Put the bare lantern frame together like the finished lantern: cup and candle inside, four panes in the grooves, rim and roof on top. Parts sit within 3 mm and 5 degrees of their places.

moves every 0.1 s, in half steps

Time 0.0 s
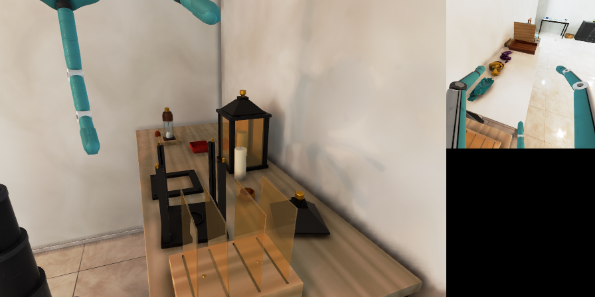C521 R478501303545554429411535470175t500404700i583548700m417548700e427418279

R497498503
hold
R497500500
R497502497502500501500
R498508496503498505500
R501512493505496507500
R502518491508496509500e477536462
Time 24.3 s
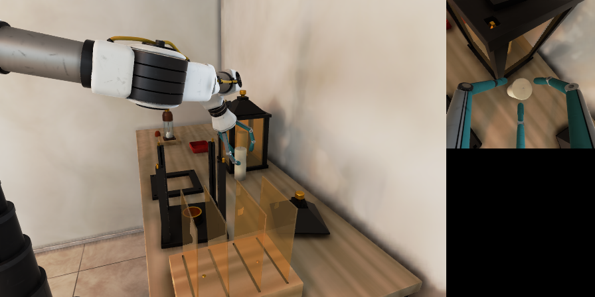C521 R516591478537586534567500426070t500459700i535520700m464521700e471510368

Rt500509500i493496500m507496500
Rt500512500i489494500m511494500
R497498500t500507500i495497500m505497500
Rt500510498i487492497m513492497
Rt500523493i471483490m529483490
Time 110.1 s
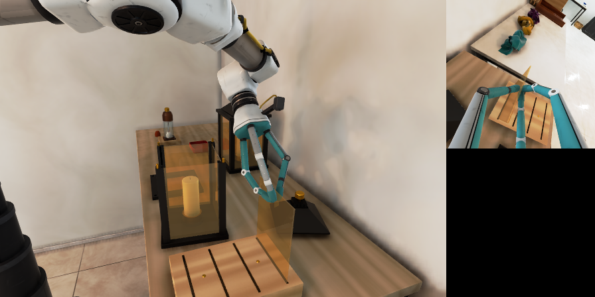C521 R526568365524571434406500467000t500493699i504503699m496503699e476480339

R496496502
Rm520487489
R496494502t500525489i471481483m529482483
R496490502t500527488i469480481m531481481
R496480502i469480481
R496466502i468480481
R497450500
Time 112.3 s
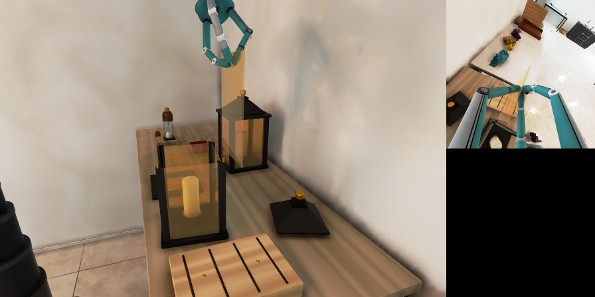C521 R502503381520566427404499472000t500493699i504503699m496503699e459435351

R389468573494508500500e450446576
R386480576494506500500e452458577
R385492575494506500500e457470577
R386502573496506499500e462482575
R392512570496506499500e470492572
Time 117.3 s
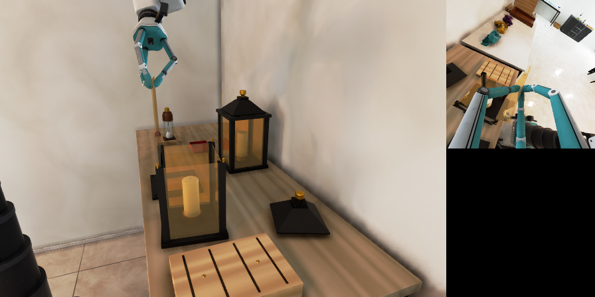C521 R460518406516566426402499478000t500493699i504503699m496503699e447430380

R500502494
R498502496
hold
hold
hold
R496504502
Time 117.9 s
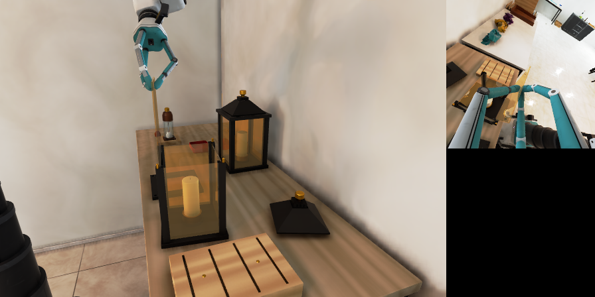C521 R460519405516567427402499478000t500493699i504503699m496503699e448430378

R496514502
R497532500501500498500
R497550500503500500500
R497570500506500502500
R497584497509500502500e526534504
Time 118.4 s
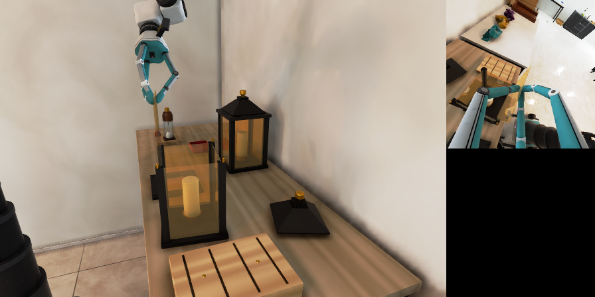C521 R460529405515568428402499478000t500493699i504503699m496503699e450434380

R497592497516500503500e530534489
R497592495523500504500
R497594495530500505500e554550446
R498592493533500508500e568570424
R498590493533500508500e569578417
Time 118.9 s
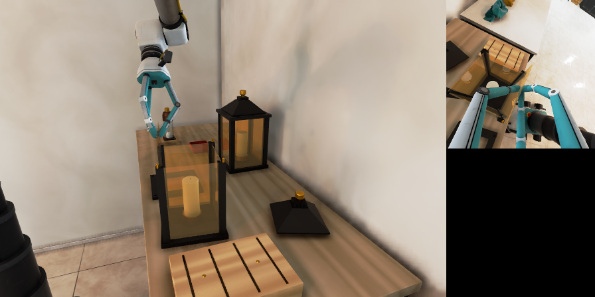C521 R460550405512580442402499478000t500493699i504503699m496503699e459443373

R498584493532500506500e561582420
R498570496526500504500e549574431
R497556497520500504500e533556449
R497538500513500503500e519538472
R496526502507500501500e510522485
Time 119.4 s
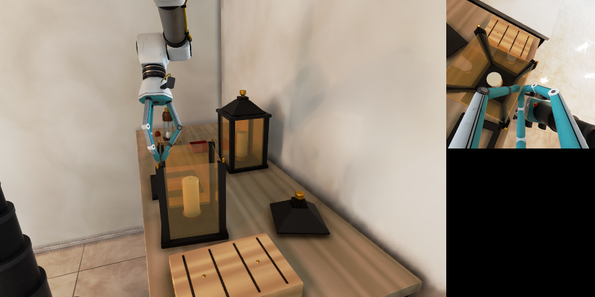C521 R460564404509589455403499478000t500493699i503503699m496503699e469456361

R496514502
R496506502
hold
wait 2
R496498502t500520492i476485487m524485487
R494498500t500507497i491495496m508495496
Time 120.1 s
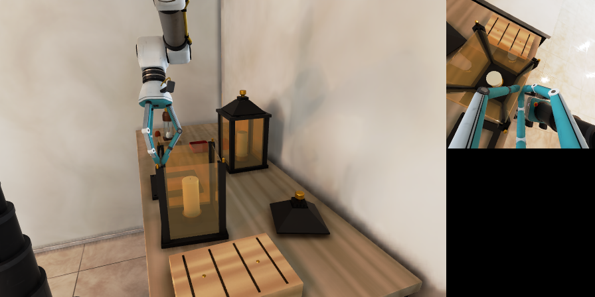C521 R460566405509589456403499478000t500493699i504503699m496503699e470458361

Rt500499500i501500500m499500500
R494496500t500499500i501500500m499500500
Rt500499500i502500500m499500500
Rt500499500i502501500m499501500
Rt500495500i506503500m495503500
Rt500491500i508504500m492504500
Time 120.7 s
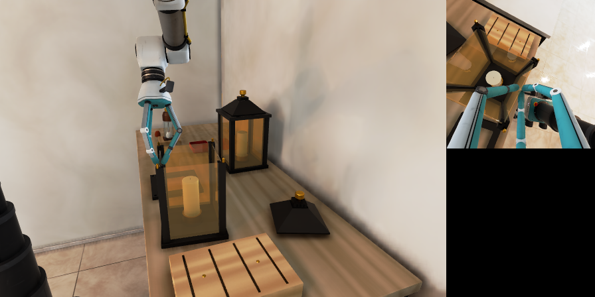C521 R460566404509589456403499478008t500488699i508506699m492506699e470458361

Rt500494500
Rt500499500i502500500m497501500
R499494502t500497500i505502500m495502500
R497486503t500490500i510505500m491505500
R496468507501500498500t500485500i514508500m487507500
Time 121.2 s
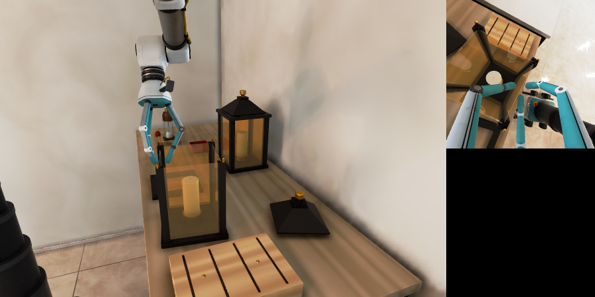C521 R460566404509589456403499478025t500480699i516510699m484510699e469458361

R495452515503500497500t500486500i513507500m487507500
R494438532505498494500
R492434552509498492500i504502500
R491444577512496489500
R489462599516494487500
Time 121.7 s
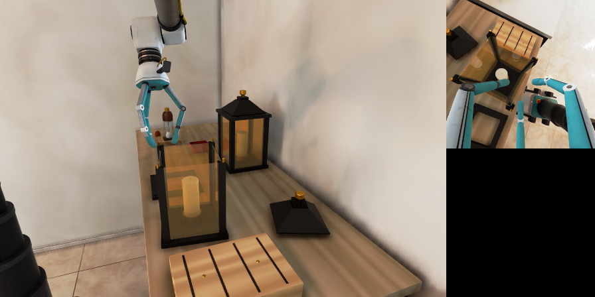C521 R460554413514591461403504477059t500464699i531518699m469518700e467451362

R488488611519492484500
R490508618524490481500
R493530618527490478500e481502568
R494544614531488476500
R497558608532488478500
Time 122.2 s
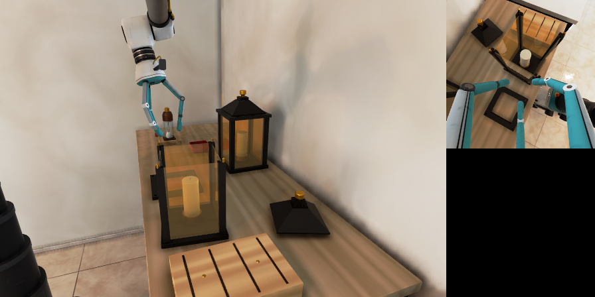C521 R459557438528593477406521472059t500464699i532518699m469518700e462451378

R498570604534488479500
R501580596534488479500
R504588588531488479500
R507596577528490482500
R512602566526490485500
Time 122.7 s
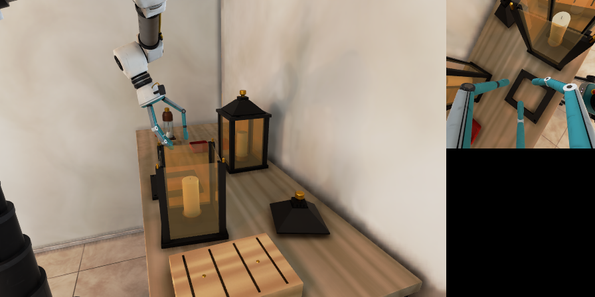C521 R461574459542591501413541472059t500464699i532518699m469518700e459459390

R515604553520492489500
R517598541516494490500e497566537
R515582529512496492500e496554529
R511564518510496495500e497544521
R508542509
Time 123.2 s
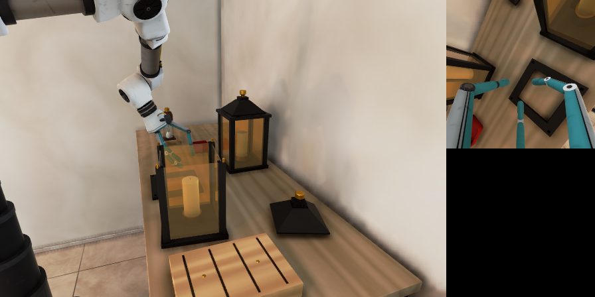C521 R465593469548587513417550474059t500464699i532518699m469518700e458472398

R503524505
R500510503
hold
R497500500
hold
hold
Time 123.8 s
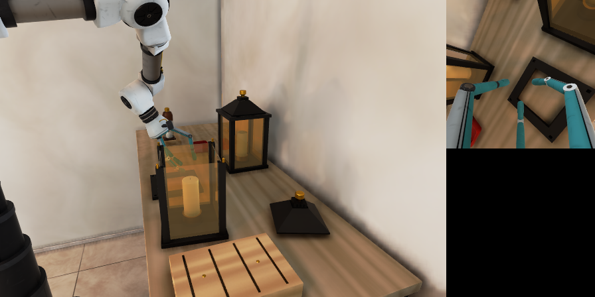C521 R465597469548587515417550474059t500464699i532518699m469518700e458474399

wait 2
Rt500490501i508505501m492505501
Rt500463501i531518500m469518500
Rt500441494i556532492m444533492
Rt500431483i561535483m439535483
Rt500453484i542524483m458524483
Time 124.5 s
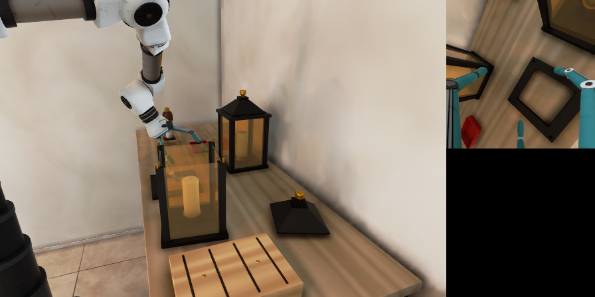C521 R465597469548587515417550474175t500398693i589551693m412551693e458474399

Rt500478490
hold
hold
R500506503500500503500
R503516503499500507500
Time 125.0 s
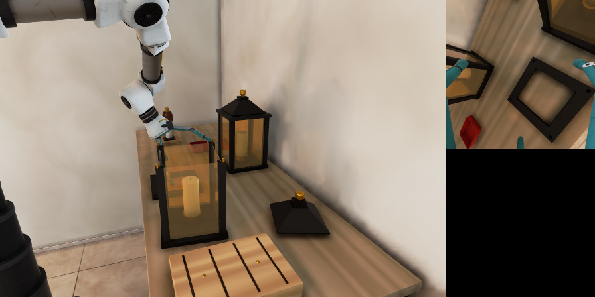C521 R465597469548587515417550474175t500376683i607562682m393562683e458474399

R509532505497500513500
R513544506494500519500
R516552506494500519500
R513554506494500519500
R507548504497500513500
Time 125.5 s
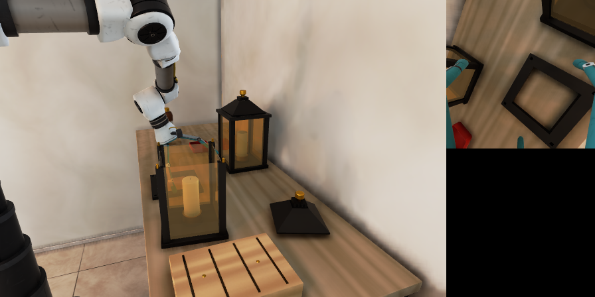C521 R467607470537592511412539472175t500376683i607562682m393562683e461483396

R503536503498500509500t500503502i497499501m502499501
R500522500t500510505i492496505m508496505
R500510500t500513507i489494508m510494507
Rt500510506i491495507m509495506
R497500500t500510506i491495507m509495506
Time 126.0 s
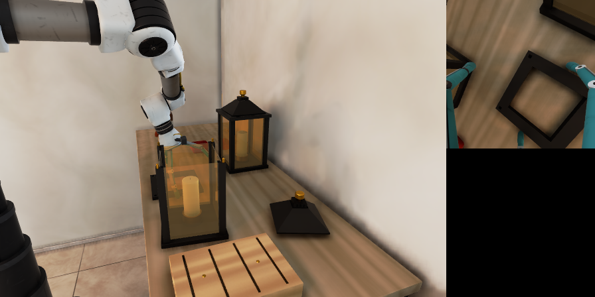C521 R468612470533594510411535472175t500389690i597556690m403556689e462488396

Rt500512508i489493508m511494508
Rt500511507i487493509m510494508
Rt500511504i486493507m512494507
Rt500505502i496499502m515492506
R502506501t500504501i496500501m505498502
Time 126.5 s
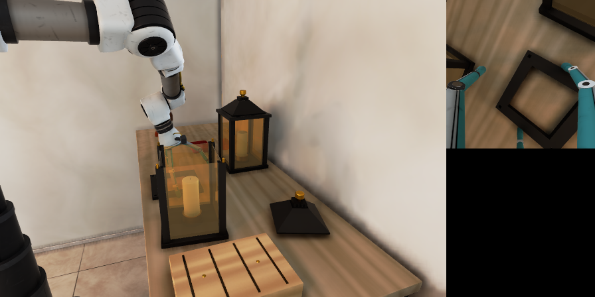C521 R467611470532594510410534472175t500406699i594552695m408552695e462488395

Rt500505502i488495505m510496504
Rt500518504i471485510m526486509
Rt500533505i451474512m546475511
Rt500539503i437467510m561467510
Rt500527501i437472509m561472509
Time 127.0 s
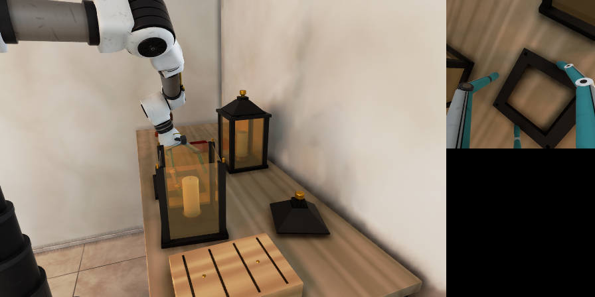C521 R467612470532594510410534472156t500443705i591538697m409538697e462489395

Rt500508500i443481508m557482508
Rt500458495i488509502m512509502
Rt500457494i486511502m514512502
Ri484511502m516512502
Rt500494498i480508503m520508503
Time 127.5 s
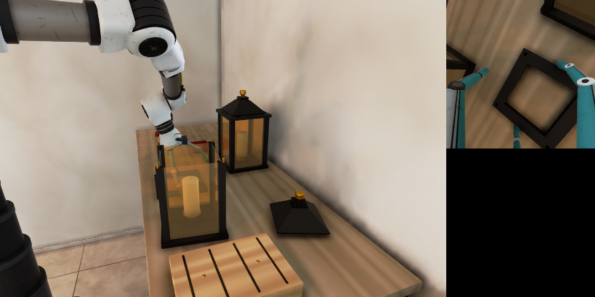C521 R469612471533594510410535472175t500411700i591542696m408542696e462488395

Ri477508504m523508504
Ri476504506m525504506
Ri472503507m528503507
Ri469503507m531503507
Ri467502508m533502508
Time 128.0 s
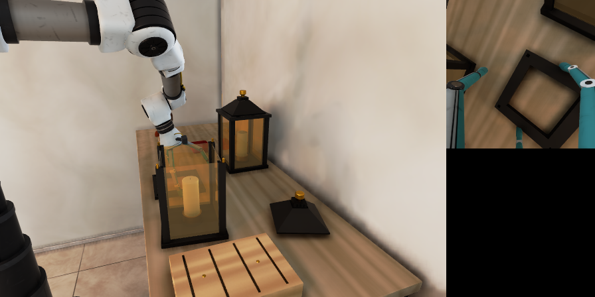C521 R468611471533594510410534472175t500410699i591548695m409549695e462488395

Ri464501508m536500508
Ri461499509m539499509
Ri459498509m541497509
Ri456497509m544496509
Ri454496509m546495509
Ri451496510m549495510
Ri448495510m551494510
Ri446494510m554493510
Ri443493509m556492509
Ri441492509m559491509
Ri439492509m560491509
Ri439493509m560492509
hold
Ri438494509m561493509
hold
R496502499i438495509
R496498499m561494509
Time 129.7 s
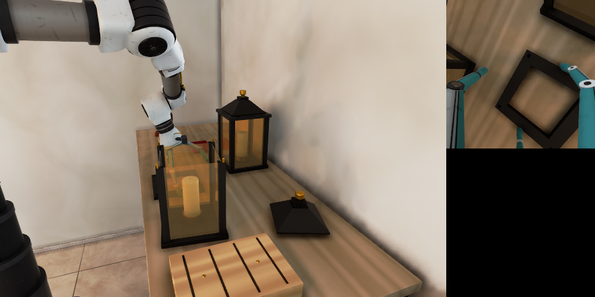C521 R468611471533594510410534472175t500410699i591549695m410550695e462488395

R496484499i437495508
R496466499i437495508m562494508
R496438502m563493509
R496410502m563493509
R496388502e504428480
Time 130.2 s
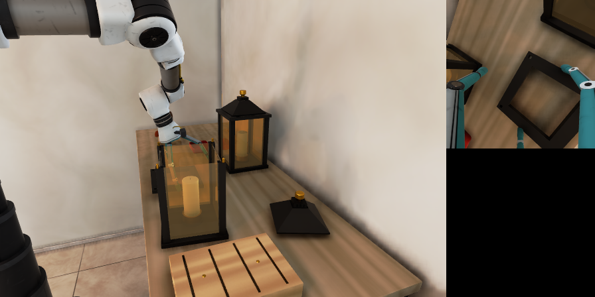C521 R468604470534594510411535472175t500410699i590553695m409552695e463483394

R496372502500502500500e504418471
R497362497e501414469
R495360496499502502500i438492509e500418463
R499360489499504502500
R503362481i438491509
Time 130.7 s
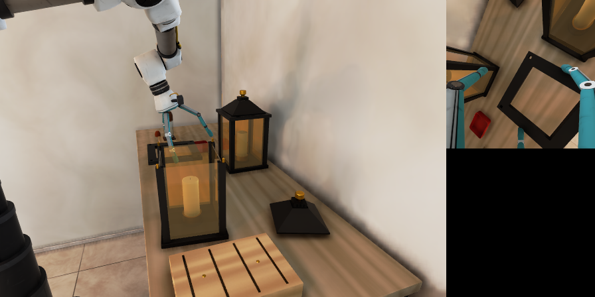C521 R468576470534593510411536473175t500410699i590554695m409553695e463464387

R509370465499504502500i438490509
R515376449m562491509
R522392429499504502500
R528404413500504500500i439490509e508446396
R532422398500504500500m562490509e509456386
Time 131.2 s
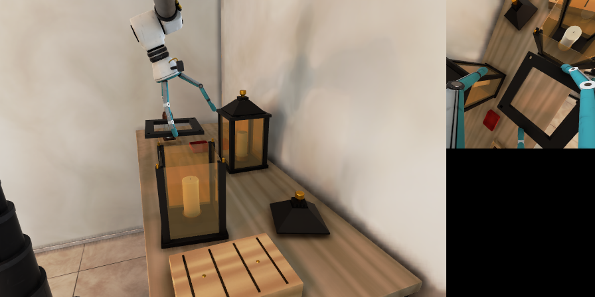C521 R472552458534593510410536476175t500410699i590553695m409553695e464450370

R537436387499504502500i439489509e507466376
R538452380499504502500
R541466377499504502500
R541482377
R541496377497504500500
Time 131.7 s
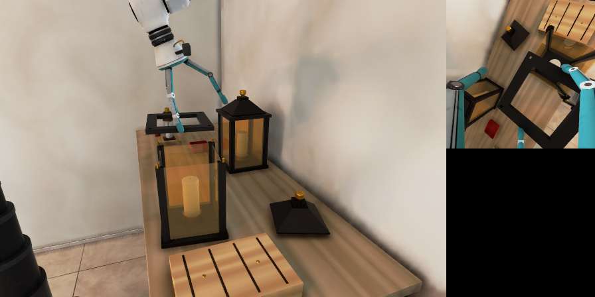C521 R482543433535593509409536478175t500410699i590553695m409553695e466446343

R538510385i439489509e496520385
R532522398m561489509e494524400
R523528422i439488509e496524422
R515530446i440488509
R508524470
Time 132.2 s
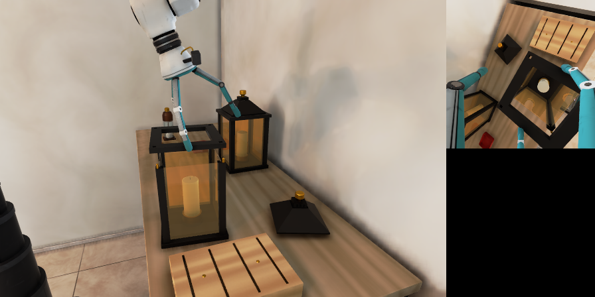C521 R489548413535593508409536479175t500410699i590553695m409553695e465450324

R502516486
R498506496
hold
R496498502
R496496502i440487509m561489509
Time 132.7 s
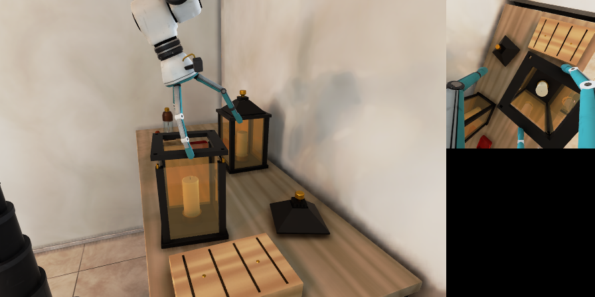C521 R490550411535593508409536479175t500410699i590553695m409553695e466451322

hold
Rm561488509
hold
hold
hold
hold
Rm560488509
hold
Ri441487510
hold
hold
hold
Ri441487509
hold
hold
Rm560487510
hold
hold
hold
hold
hold
hold
hold
hold
hold
hold
hold
hold
hold
hold
hold
Rm559487509
hold
hold
hold
hold
hold
Ri440488509
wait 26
R496496502
R496498502502502501500
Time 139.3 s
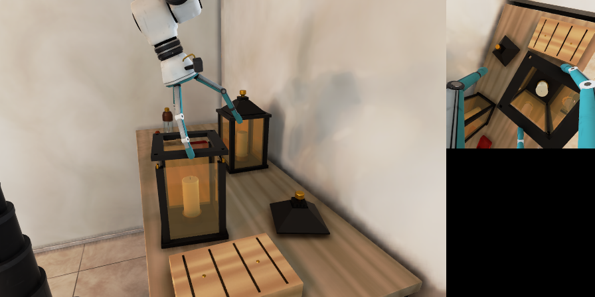C521 R490551411535593508409536479175t500410699i590552695m410552695e466452322

R496500502
R497502500
R497504500
R496506502500502500500
R496508502
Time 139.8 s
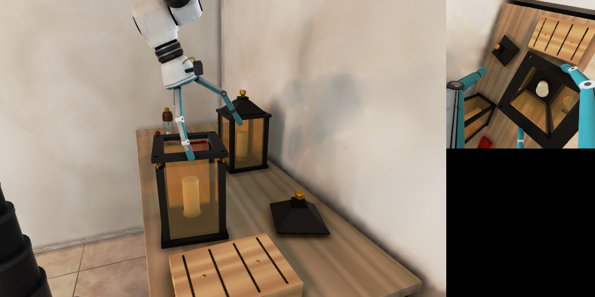C521 R491552411536593508409536480175t500410699i590552695m410552695e466452322

R496508502
R496508502
R497508500
R496508502
R494508500
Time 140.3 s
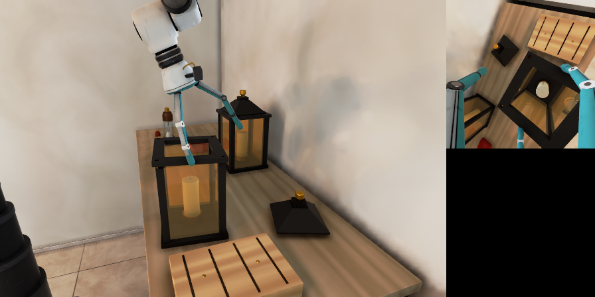C521 R491555411536593508409537480175t500410699i590552695m410552695e467453323

R494506500
R494504500
R496502502
hold
hold
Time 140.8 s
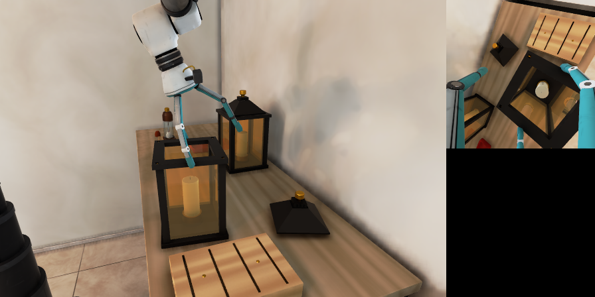C521 R490556411536593508409536480175t500410699i591551695m410551695e467454324

Ri440489509
R497500500
Rt500487496i451496510m548495510
R499500502t500482493i456500508m542498508
Rt500480489i464503504m535502504
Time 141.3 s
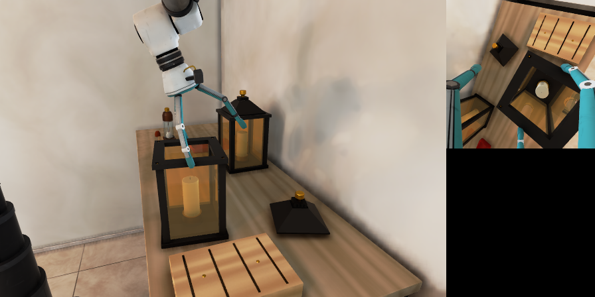C521 R491556411535593508409536480175t500394694i591553694m409553695e467454324

R499500502t500483489i473508500m525506500
Rt500487492i479509499m520508499
R494496500i482509500m517507500
R493494499i486508500m514506501
R492494501i489508500m512506501
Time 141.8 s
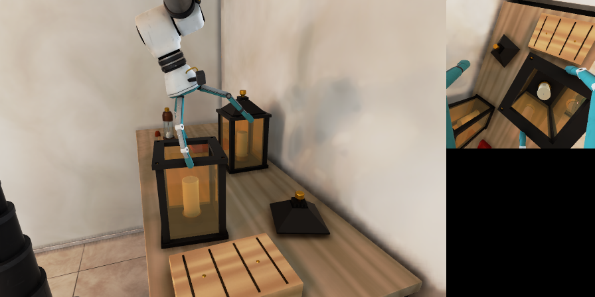C521 R492557411536593508409537480175t500379684i590559689m408559688e467454324

Ri491508500m509506501
R494496500i493508500m507506501
Ri495508500m505506500
Ri499502501m503506500
R496498502i501499501m499501500
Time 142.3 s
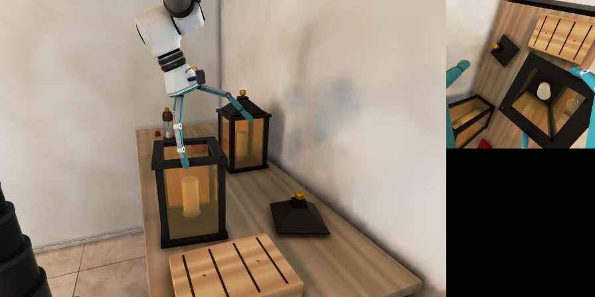C521 R492556411536593508409537481175t500379684i593567686m408567686e467454324

Ri503497500m497498500
R499498502i504498499m495497499
Ri507497498m492496498
Ri509496497m491497497
Ri507497498m493498498
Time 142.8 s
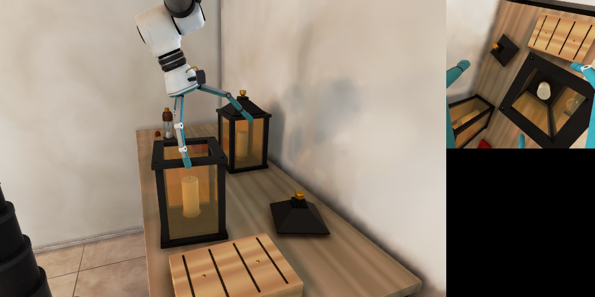C521 R492556411535593508409536481175t500379684i602562684m397561684e467455324

Ri504498499m496499499
hold
R497496500t500503501i498498501m502498501
R497490500t500509505i492495506m507496505
R499480502t500513508i489494509m510494508
R502460501t500511508i490494509m509495507e491484487
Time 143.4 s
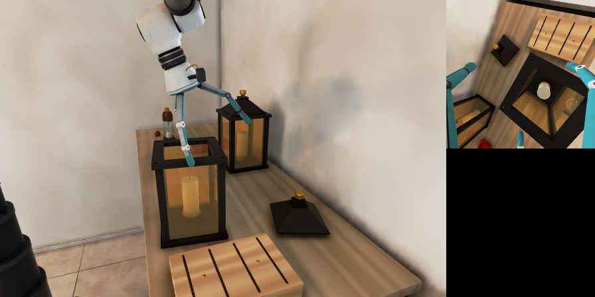C521 R492555411535593508409536481175t500391691i596555691m403556690e467454323

R507440501500498497500t500511508i490494508m510494508e484476481
R520420499501498496500t500511507i489494508m511494508
R535414496501498493500t500513505i489494505m510494507
R561426494501500493500t500513502i489493503m511494504
R583446493501500490500t500512500i490494500m511494501
